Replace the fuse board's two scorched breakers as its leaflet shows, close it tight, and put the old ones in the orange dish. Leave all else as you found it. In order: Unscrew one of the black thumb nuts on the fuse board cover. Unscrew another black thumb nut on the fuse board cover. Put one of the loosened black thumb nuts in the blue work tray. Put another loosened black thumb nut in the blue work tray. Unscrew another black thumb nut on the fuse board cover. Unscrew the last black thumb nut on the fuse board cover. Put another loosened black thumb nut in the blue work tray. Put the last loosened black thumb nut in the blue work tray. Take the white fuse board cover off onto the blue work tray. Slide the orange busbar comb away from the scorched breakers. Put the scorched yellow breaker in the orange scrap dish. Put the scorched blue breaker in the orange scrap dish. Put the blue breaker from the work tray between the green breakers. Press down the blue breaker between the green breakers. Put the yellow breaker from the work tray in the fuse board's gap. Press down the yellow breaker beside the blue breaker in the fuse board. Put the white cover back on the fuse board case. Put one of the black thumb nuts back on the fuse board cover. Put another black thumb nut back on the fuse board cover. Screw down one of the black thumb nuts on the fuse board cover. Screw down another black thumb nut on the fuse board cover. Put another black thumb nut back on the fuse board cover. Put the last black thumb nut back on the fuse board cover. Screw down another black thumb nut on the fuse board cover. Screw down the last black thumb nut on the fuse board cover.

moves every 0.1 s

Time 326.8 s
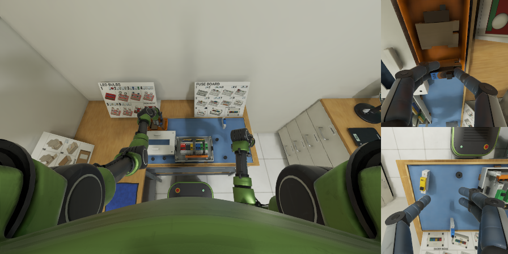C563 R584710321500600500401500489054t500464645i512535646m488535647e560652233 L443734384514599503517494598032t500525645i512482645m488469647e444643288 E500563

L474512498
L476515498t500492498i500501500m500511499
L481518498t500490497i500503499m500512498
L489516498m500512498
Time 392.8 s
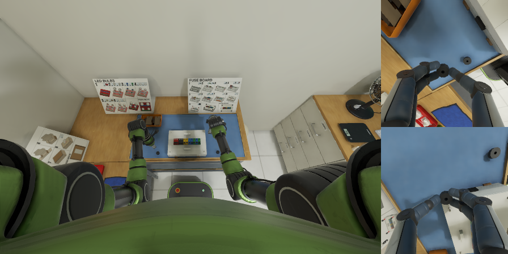C563 R542725363499600500490500400015t500484644i512516646m488516646e558652262 L437722335484598515576522438015t500516645i512483646m488483646e450653252 E500563

R486486499 L540496532493437488500m500510497
R484489499500497500500 L540496532496437488500m500509497
R483491499t500510497i500491497m500490497 L540496532498437488500
R482492499500497500500t500509497 L540496532500437490500
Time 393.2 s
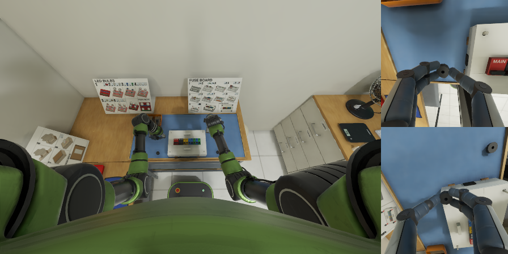C563 R537722363500600500493500400015t500484644i512516646m488516646e558652262 L449721345491600501600509499015t500516644i512483646m488483646e449652259 E500563

R483493499i500492497 L539496533502437491500
R483494499500497500500 L540497533503437493500m500510496
R485495499 L539497533504438494500
R485496499500498500500t500509497i500493498m500491497 L537497530504442496500
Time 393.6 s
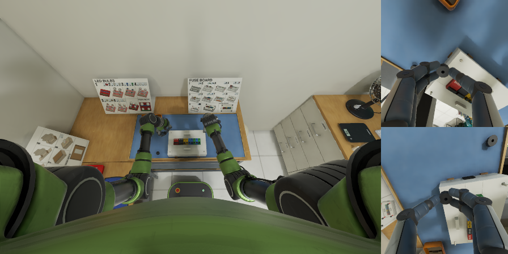C563 R532720363500600500496500400015t500484644i512516646m488516646e557651263 L460720355498600498579503561015t500516645i512483646m488483646e450652260 E500563

R486496499500498501500 L533497527504449498500t500489496i500509497m500510496
R490497499 L523497519503464499500m500511496
Rt500508497 L514498511t500488496
L506498505502491500500
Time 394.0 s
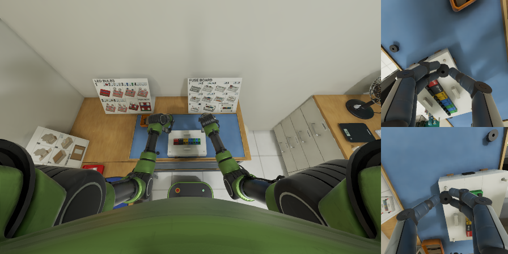C563 R529719363499600500497500400016t500483645i512516646m488516646e556651263 L467719361500600499551501586015t500516645i512483646m488484646e452652260 E500563

L502499501
Rm500492497
Lt500490496i500508497m500510497
Lm500509497
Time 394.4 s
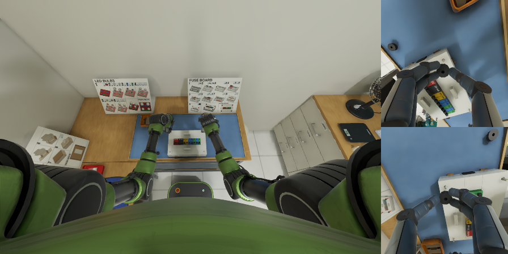C563 R528719363499600500497500400016t500483645i512516646m488516646e556651264 L468719361500600500549500587015t500516645i512483646m488483646e452652260 E500563

Lt500491497
Li500507498
Lm500509497
Lt500492497
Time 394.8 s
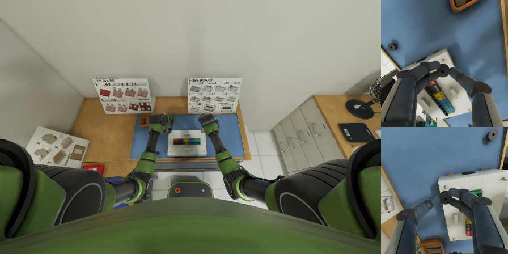C563 R528719363499600500497500400016t500483645i512516646m488516646e556651264 L468719361500600500549500587015t500516645i512483646m488483646e452652260 E500563

Lm500508497
Li500506497
hold
R500502499 L500501499
R500511499 L500510499t500491497i500507498m500509497
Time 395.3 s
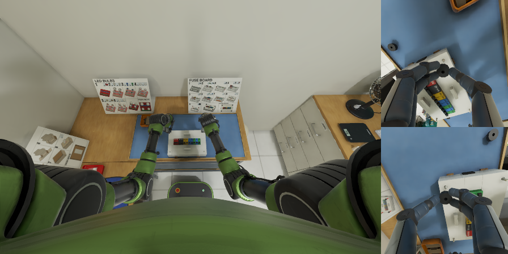C563 R528719363499600500497500400016t500483645i512516646m488516646e556651264 L467719361500600500549500587016t500516645i512483645m488483646e452652260 E500563

R500521498 L500520499t500489496i500509497m500510496
R500525498 L500525499m500511496
R500523498 L500523499
R500518499 L500518499
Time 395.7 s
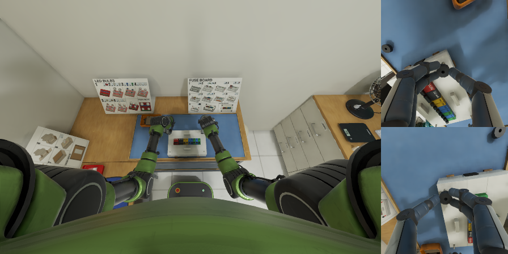C563 R528726362499600500497500400016t500483645i512516646m488516646e556651265 L467726361500600500549500587015t500516645i512484645m488484646e452652261 E500563

R500513499 L500513499
R500508499
hold
L500501499
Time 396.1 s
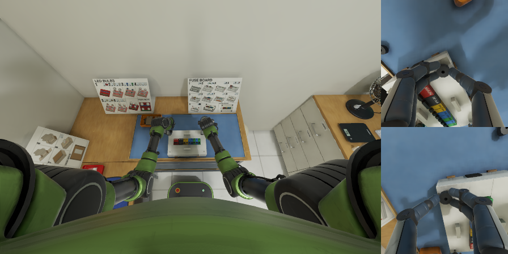C563 R528730362499600500497500400016t500483645i512516646m488516646e555651265 L467729361500600500549500587015t500516645i512484645m488484646e452651262 E500563

hold
hold
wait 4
R500502499500500499500 L500502499
R500505499 L500504499
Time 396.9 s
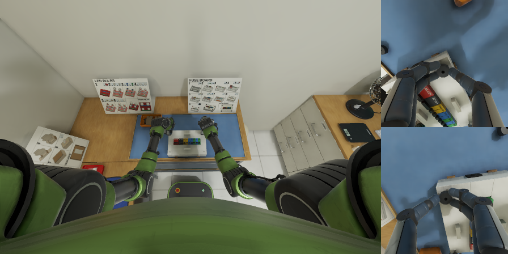C563 R528730363499600500497500400016t500483645i512516646m488516646e555651266 L467730361500600500549500587015t500516645i512484645m488484646e452651262 E500563

L500504499500501499500
R501503499500503499500 L500502499500504499500
R501501498500519499500t500509497m500491497 L500501498500519500500
R501500498500537499500t500511496i500491496m500490496 L500500498500537500500i500508498m500510497
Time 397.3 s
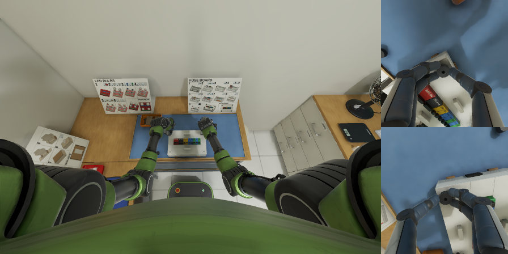C563 R528731363500600500488500401016t500483645i512515646m488516646e555651267 L467731361500600500557500582015t500516645i512484645m488484646e452651263 E500563

R501500498500554500500t500513495i500490496m500488496 L500500498500554500500
R501500498501566500500t500514494 L500500498500566500500
R501500498501572499500t500516494m500488496 L500500498500572499500
R501500498501575499500i500490497 L500500498500576499500t500490496i500506498m500508497
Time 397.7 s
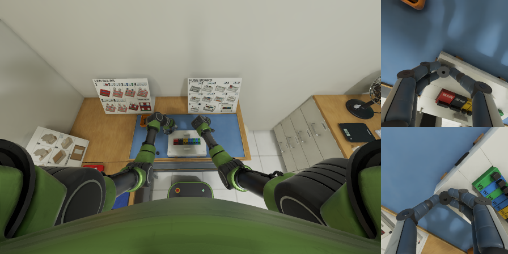C563 R528731362499600500429499430015t500483645i512515645m488515646e550649273 L467731361499600500596501528015t500517645i512484645m488485646e451650271 E500563

R501500498501576499500 L499500498499577498500i500505498m500507497
R501500498500577499500 L499500498499577499500t500490497
R501500498499577499500 L499499498499577499500t500489496
R500500498499577499500 L499499498499576499500t500486495i500507498m500509497
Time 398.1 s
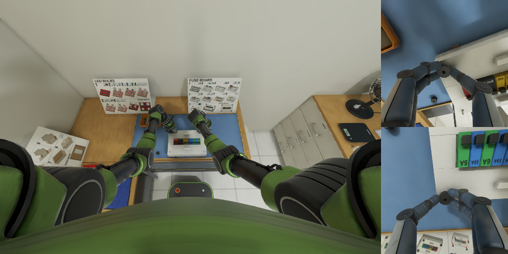C563 R528731362499600501400498504015t500483645i512515645m488515646e544643287 L467731361499600502586502449015t500517645i512485645m488485645e451644286 E500563

R500500498499577499500t500514495m500489496 L499499499498576499500t500485494i500508497
R500500498499577499500 L498499499498576500500t500484494m500510497
R500500499498577499500t500513495i500491497 L498499499498577501500t500485494
R500499499498577500500i500492497 L498499499499577501500
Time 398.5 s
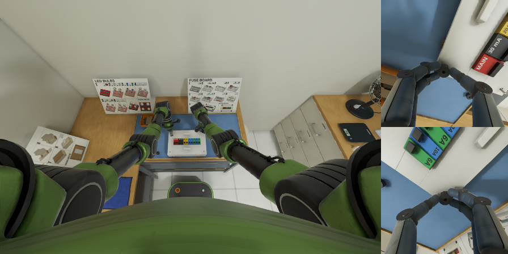C563 R528731362500600502434499575015t500483645i512514645m488515645e541634302 L467731361500600501523501403015t500517645i512485645m488485646e455637299 E500563

R500499499499577500500m500490497 L498499500499577501500
R501499498499577501500t500514495 L498499500499577501500
R501500498499577501500t500515494i500492497m500490496 L498499500499577501500
R500500499499577501500 L499499501500577501500
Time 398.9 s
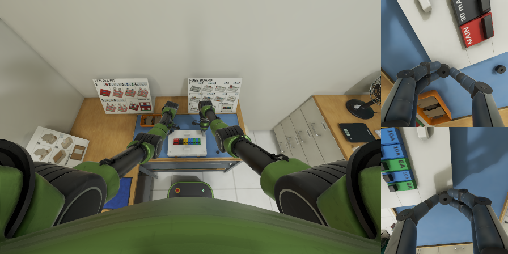C563 R528731362501600501509498600015t500483645i512514645m488515645e546632306 L467731360502600501444501417015t500517645i512484645m488485646e460636299 E500563

R500500499500577501500 L499500501500577502500
R500500499500577501500 L499500501500577502500
R501500499500577502500t500516494i500491496m500489496 L499499501501577502500
R501500499500577502500i500490496m500488496 L499499501501577501500
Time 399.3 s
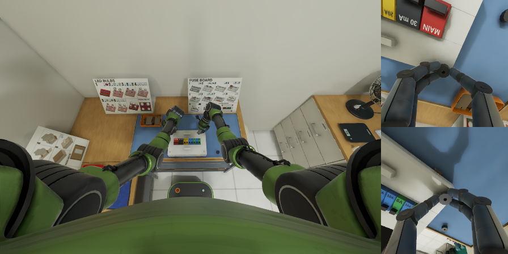C563 R528731362502600501579498562015t500483645i512514645m488515645e553639296 L467731361502600500401502483015t500516645i512484645m488485646e462643288 E500563

R501500499500577502500 L500500501501577501500
R501500499501577502500t500517493 L500500501501577501500
R501500499501577502500 L500500500501577501500
R501500499502577502500t500515494i500491497m500489496 L501500500502577501500t500486495
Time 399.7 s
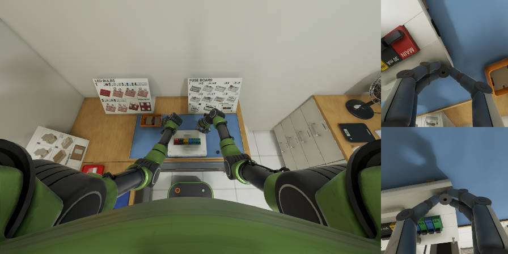C563 R528731362502600499599498485015t500483645i512514645m488515645e557647280 L467731361502600498420502560015t500516645i512484645m488485646e459649273 E500563

R501500499502574501500t500507497i500496498m500495498 L501500500502574501500t500493498i500504499m500505498
R501501499502569501500t500499500i500501500m500500501 L501500500502569500500t500501500i500499500m500499500
R500501499502561501500t500499500i500502500m500502500 L501501500502561500500t500501500i500498500m500498500
R500501500502543501500t500498500i500503500m500503500 L500500500503543500500t500502500i500497500m500497500
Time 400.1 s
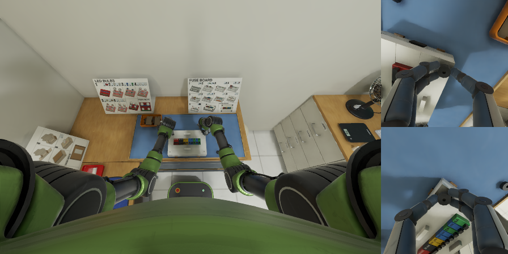C563 R528731362501600498564498423019t500480645i512516645m488516646e557650269 L467731361500600497480503598019t500519645i512483645m488483646e455651264 E500563

R499500501502525501500t500498500i500504500m500504500 L500500501503525500500t500502499i500496500m500496500
R500499501502511501500t500496500i500505501m500506500 Lt500504499i500496500m500494500
Rt500496500i500505501 Lt500505500i500496501
R500499499i500505501m500504500 Li500497501
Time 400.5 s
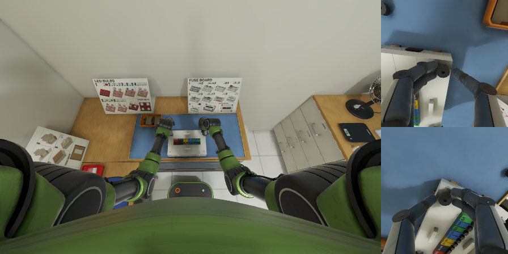C563 R528731362500600500552500415028t500476645i512521646m488522646e557651267 L467731361500600500494500600028t500524645i512478646m488478646e453651262 E500563

Rm500503501 Lt500502501i500497501
hold
hold
hold
R500499499500483500500 L500499498500483500500
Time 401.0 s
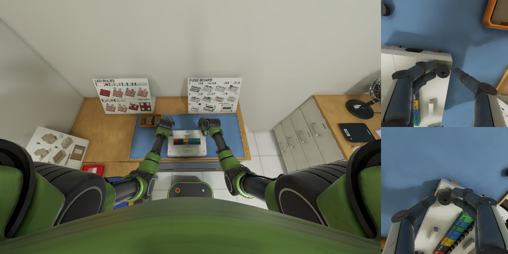C563 R528732362500600500552500415032t500475645i512523646m488524647e557651266 L467731361500600500494500600031t500525645i512476646m488477646e453652262 E500563

R500499499500465500500 L500499498500465500500
R500498499500448500500 L500498499500448500500
R499498500500437500500 L499498500501437501500
R499498500500430501500 L499498501501430501500
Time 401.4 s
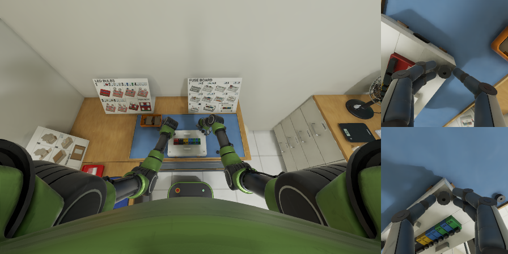C563 R528732362502600500588498453032t500475645i512523646m488524647e557650271 L467731361501600499445502583031t500525645i512476646m488477646e455651265 E500563

R498498500500426501500 L499498501502426501500
R498498500500425502500 L499498501501424502500
R499498499499424502500 L499498500501424502500
R499498499499424501500 L499498500500424502500
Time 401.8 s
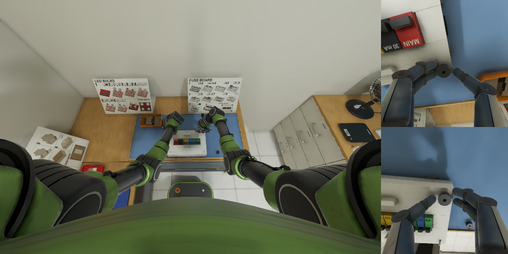C563 R528732362501600501595499531032t500475645i512523646m488524647e556645284 L467731361501600501402501518031t500525645i512476646m488477646e460647277 E500563

R500498498498424500500 L499498499499424501500
R500497497498424500500 L499498498499423500500
R500497497498424500500 L499498497499423500500
R500497497498424499500 L499498497498424500500
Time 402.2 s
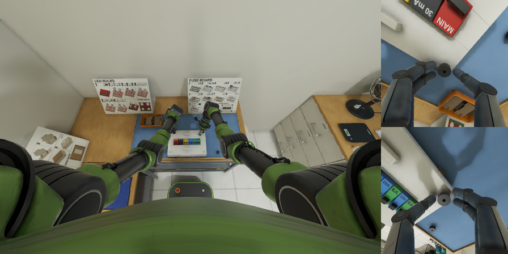C563 R528732362500600501543499590032t500475645i512523646m488524647e551637299 L467731360500600502420501440031t500525645i512476646m488477646e462641291 E500563

R500497497499423499500 L500497497498424500500
R501497497499423499500 L500497497498424499500
R501497497499423499500 L500497497499424499500
R502497497499424498500 L501498497499424499500
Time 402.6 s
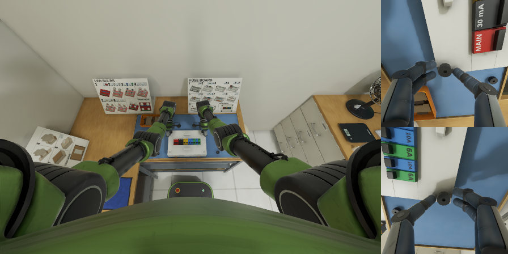C563 R528731361499600501464499593032t500475645i512523646m488524647e544630306 L467731360499600501488501401031t500525645i512476646m488477646e459635300 E500563

R501498497500424498500 L501498497499423499500
R501498497500424498500 L501498497499423499500
R502498498500423498500 L501498497500423498500
R502498499501423498500 L502498498500424498500
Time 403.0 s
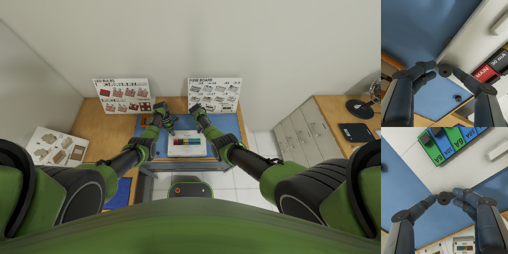C563 R528731361499600500407499537032t500475645i512523646m488524647e542636297 L467731360499600501564501424031t500525645i512476646m488477646e454639295 E500563

R502498499501423498500 L502499499500424498500
R501499499501424499500 L502499499500424499500
R502498500501424499500 L501499499501423499500
R501499500502423499500 L502499499501423499500
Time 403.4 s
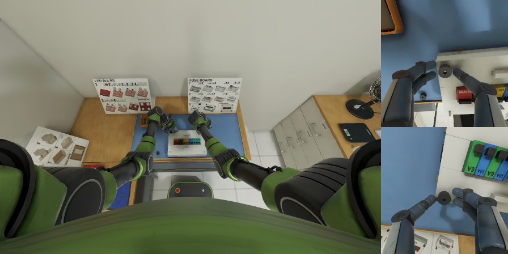C563 R528731362499600498409498458032t500475645i512523646m488524647e546645283 L467731360499600499600501494031t500525645i512476646m488477646e451646282 E500563

R501498500502423499500 L501498500502423499500
R501499500502425500500t500504501i500496501m500495500 L501498500502425499500t500495500i500505500m500504500
R501499501502429500500 L501499501502429499500
R501499502503436501500t500504500i500496500m500495500 L502499501502436500500t500495500
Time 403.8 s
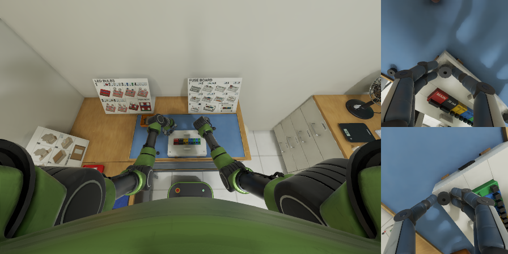C563 R528731362500600497466498406025t500478646i512520647m488520647e552650271 L467731361499600498574502567024t500522646i512480646m488480646e451650268 E500563

R500499502503454501500t500503500m500498500 L502499502503454500500t500501500i500505500m500504500
R500498502503473501500t500511496i500492497m500493497 Lt500501500
Rt500522491i500483494m500484494 Lt500490497i500506498m500506499
R500499500t500530484i500476490m500476490 L500499500501496500500t500477491i500514494m500514495
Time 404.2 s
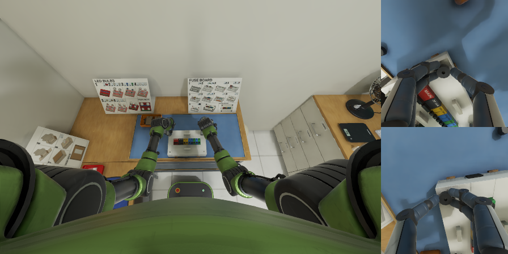C563 R528731362500600500497500400015t500484644i512515645m488516645e555651267 L467731361500600500550500586017t500517644i512484646m488483646e452651263 E500563

R500499499501499500500t500524488i500482493m500482493 Lt500469483i500523489m500522490
Rt500522489 Lt500477488i500519492m500519492
R500498499t500521490i500484494 Lt500482492i500515494m500515494
R500498499500503500500t500520491i500485495m500484494 L500498498500503500500t500483493
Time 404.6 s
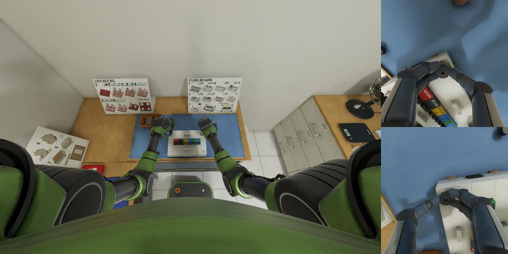C563 R528731362500600500497500400014t500484644i512515645m488516645e555651266 L467731361500600500550500587014t500515644i512484646m488483646e452651263 E500563

R500498498500519500500t500519491i500486495 L500498498500519500500t500483492
R500498498500537500500 L500498498500537500500
R500498498500554500500t500518492i500487495m500485494 L500498498500554499500t500483492i500514494m500514494
R500498498501566500500i500488495 L500498498500566499500
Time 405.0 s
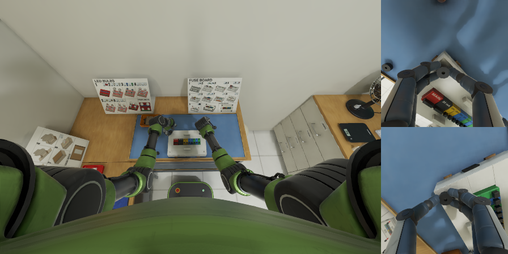C563 R528731362499600499460498408014t500484644i512514645m488515646e553650268 L467731361499600499578502563014t500516644i512485645m488484645e451651265 E500563

R500498498501572499500t500517493m500486495 L500498498501572498500
R500498498501575498500 L499498498501575498500
R500498499501577498500 L499498498500577498500t500481491i500515494m500514494
R500498499501577498500 L499498498499577499500
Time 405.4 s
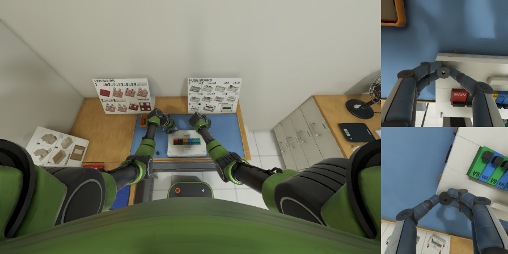C563 R528731362499600500407499464014t500483644i512514645m488515646e547646279 L467732361499600501599501488014t500516644i512485645m488485645e450647278 E500563

R500498499500577498500t500516493i500490496m500487495 L499498498499577499500t500479490m500515494
R500498499499577499500m500488495 L498498499499577499500
R500498499499577499500 L498498499498577499500i500515494
R500498499499577499500 L498497499498577500500
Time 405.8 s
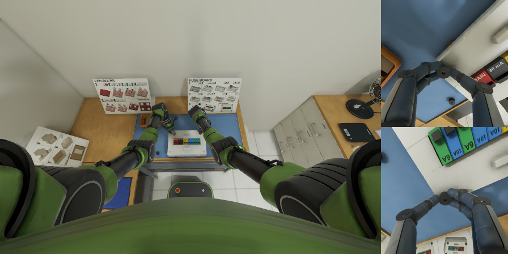C563 R528732362499600501410498543014t500483644i512514645m488515645e542638295 L467732361500600502559501419014t500516644i512485645m488485645e452640294 E500563

R500498499499577499500 L498497499498576501500
R500498499499577500500t500518492i500489496m500487495 L498497499499576501500
R500497499499577500500 L498497500499576501500
R500497499499577500500t500519492i500488496m500486495 L498498500499577501500
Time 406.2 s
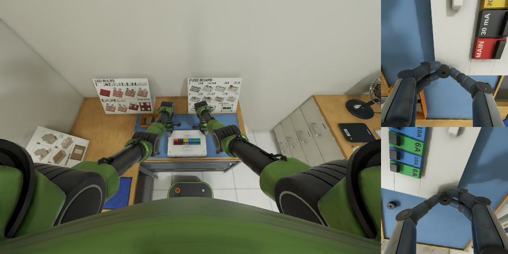C563 R528731362500600502469498595014t500483644i512514645m488515645e543631306 L467732360501600502483502402014t500516644i512485645m488485645e458635300 E500563

R500498499499577501500 L498498501499577501500
R500498499499577501500 L498498501499577501500
R500498499499577501500i500489495m500487495 L498498501500577502500
R500498499499577501500t500518493i500489496 L499498501500577502500
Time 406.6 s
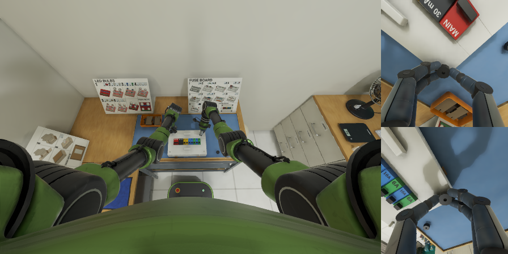C563 R528731362501600501548498588014t500483644i512514645m488515646e550635302 L467732360502600500416502445014t500516644i512485645m488485645e462639294 E500563

R500498499500577502500t500517493i500490496m500488495 L499498501501577502500
R500498499500577502500t500516493 L499498501501577502500
R500498499500577502500t500516494m500489496 L500498501501577501500
R500498499500577502500i500491497 L500498501501577501500
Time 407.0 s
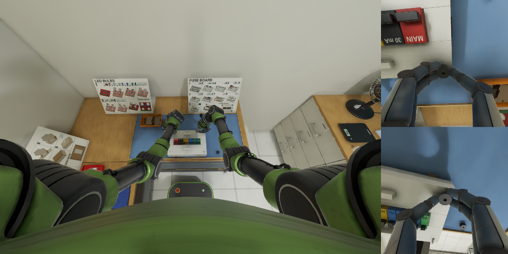C563 R528731362502600500597498525015t500483644i512514645m488515646e555644288 L467732361502600499403502524014t500516644i512485645m488485645e461646280 E500563

R500499499501577502500 L500498500501576501500
R500499499501577501500t500515494i500492497m500490496 L500498500502576501500t500481491i500515494m500514494
R500499499501574501500t500507497i500496498m500495498 L501498500502573501500t500491497i500507498m500507498
R501499499502569501500t500499500i500499500m500499500 L501499500502568500500t500501500i500499500m500500501
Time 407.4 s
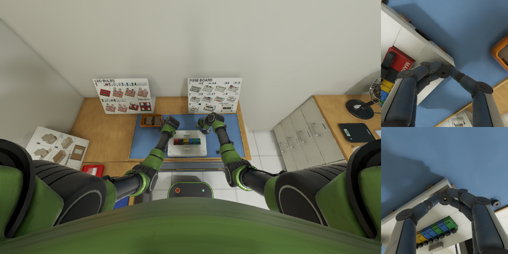C563 R528731362502600498585497448016t500482645i512514646m488515646e557649273 L467732361501600498450502587015t500517644i512484646m488484646e456650267 E500563

R500499499502561501500t500498500i500501500m500501500 L501499500502560500500t500502500i500498500m500499500
R499499500503543502500t500498500i500503500m500503500 L500499500502542500500t500502500i500497500m500497500
R499499500502525501500t500497500i500504500m500504500 L499499501502524500500t500503500i500497500m500496500
R499500500502511501500t500496500i500507500m500506500 Li500497500m500496500
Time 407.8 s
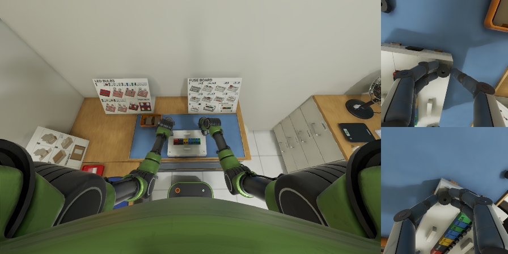C563 R528731362500600499554499416023t500478645i512517646m488519646e557651267 L467731361500600500492500600022t500520644i512480646m488481646e454651262 E500563

Ri500507500 L499500500501504500500t500501500
Ri500505501m500504501
Rt500499501i500503501 L500500498t500501500i500498500m500498500
R500499499500497500500 L500499498500497500500t500503500i500498500
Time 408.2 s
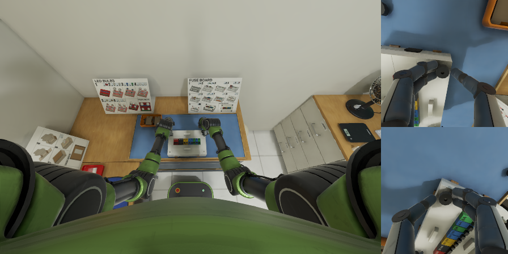C563 R528732362500600500552500415031t500475645i512523647m488523647e557651266 L467732361500600500494500600026t500522644i512478646m488479646e453652262 E500563

R500499498500483500500m500501500 L500499497500483500500t500503501m500498501
R501498498500466500500 L500499497500466500500i500498501
R500498498500450500500 L499499498500450500500t500502501m500498501
R500498500500438500500 L499498499500438500500i500499500m500499500
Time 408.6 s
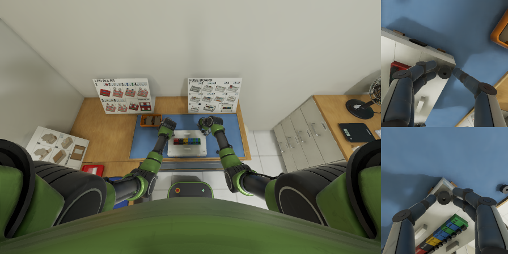C563 R528731362501600499578499438031t500475646i512524647m488524647e557650269 L467732360501600499460501592031t500525645i512476647m488477647e454651263 E500563

R499498500500430501500 L499498501501430501500
R499498501500426501500 L499498501501426501500
R498498500500424502500 L499498501501424502500
R499498499500424501500 L499498500500423502500
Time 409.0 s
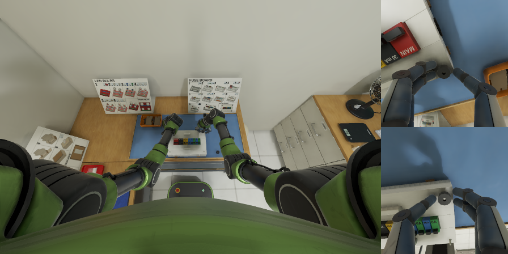C563 R528732362501600501599499511031t500475646i512524647m488524647e556647281 L467732360502600500407501537031t500525645i512476646m488476647e458649273 E500563

R499498498499424501500 L499498499500423502500
R500498497499424500500 L499497498499424501500
R500497497498424500500 L499497498499424501500
R500498497498424500500 L499497497499424500500
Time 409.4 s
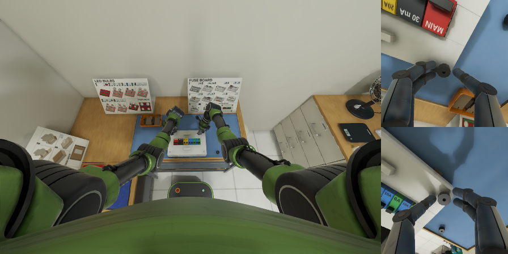C563 R528732362500600502560498580031t500475646i512524647m488524647e553639296 L467732360501600502409501458032t500525645i512476646m488476647e462642288 E500563

R500497497498424499500 L499498497498424500500
R500497497498423499500 L500498497498424500500
R500497497499423499500 L500498497498424499500
R501497497499423499500 L500498496499424499500
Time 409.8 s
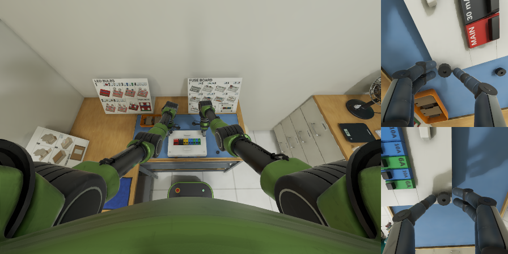C563 R528731362499600501483499599031t500475646i512524647m488524647e546631306 L467732360500600502468501405032t500525645i512476646m488476647e461636299 E500563

R502497497499424498500 L500498496499424499500
R502498497500424498500 L501498497499424499500
R501498498500424498500 L501498498499424499500
R501498498500424498500 L501498498499424499500
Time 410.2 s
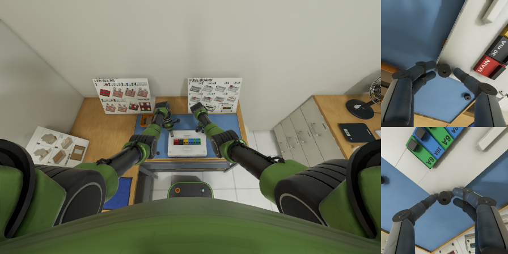C563 R528731361499600500417499556031t500475646i512524647m488524647e542634301 L467732360499600501547501412032t500525645i512476646m488476647e455637298 E500563

R501498499501423498500 L501498499500423499500
R502498499501423499500 L501499498500423499500
R502498499501423499500 L502499498501423499500
R502498500501424499500 L502499499501424499500
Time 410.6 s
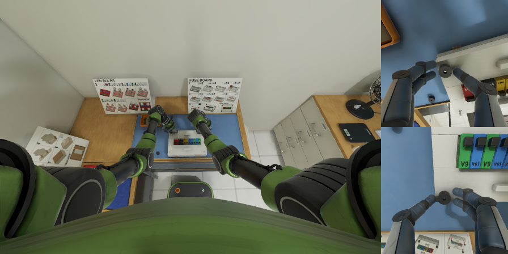C563 R529731362499600499403499478031t500475646i512524647m488524647e544643286 L467732360498600500597501474032t500525645i512476646m488476647e451644285 E500563

R501499500502424499500 L502498499501424499500
R501499500502424499500 L501498500501424499500
R501499500502425500500t500506500i500495500m500495500 L501499500502425499500t500495500i500504500m500505500
R500499501502428500500 L501499501502429499500
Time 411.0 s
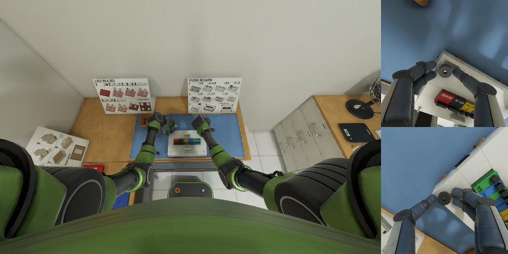C563 R528731362500600497449498414027t500478646i512522647m488522647e550649273 L467732360499600498585502552028t500523645i512478646m488478647e451650271 E500563

R500499501503435501500t500506500i500495500m500495500 L501500501503436500500t500495500i500504500m500505500
R500499502503454501500t500502500i500499500m500499500 L501499501503454500500t500499500i500504500m500505500
R500498502503474501500t500509496i500495498m500495498 L501499501t500496499i500502500m500502500
Rt500517493i500489496m500489496 Lt500485494i500510496m500510496
